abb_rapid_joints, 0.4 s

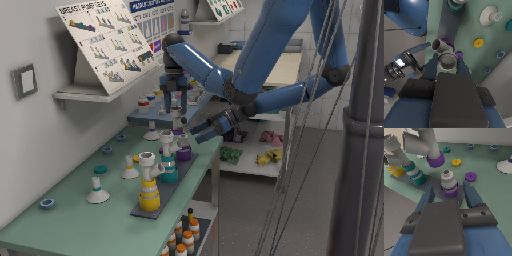R joints 0 -24 93 79 -29 -91, 426 -107 914, 78 48 -39, 53 -85 0, 72. L joints -34 22 89 0 -111 128, 479 -53 1030, 0 0 -100, 100 7 0, 46. Torso joints 831. Base. Camera 44 1126 1485, 28 -88 -39, -95 -30 -2
T_ROB_R: MoveAbsJ [-0.2,-23.7,93.1,79.3,-29.4,-91.1], vmax, fine, tool0;
T_ROB_R: g_MoveTo 72.4;
T_ROB_L: MoveAbsJ [-33.8,22.4,88.5,0.1,-111.2,128.0], vmax, fine, tool0;
T_ROB_L: g_MoveTo 46.4;
Set_torso [831.0];
Set_base [0.0,0.0,0.0];

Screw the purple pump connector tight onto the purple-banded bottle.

T_ROB_R: MoveAbsJ [-0.1,-23.8,93.2,79.4,-29.4,-91.3], vmax, fine, tool0;
T_ROB_L: MoveAbsJ [-33.9,22.2,88.0,0.2,-110.7,128.6], vmax, fine, tool0;
T_ROB_L: g_MoveTo 36.8;
Set_base [0.0,0.1,0.0];
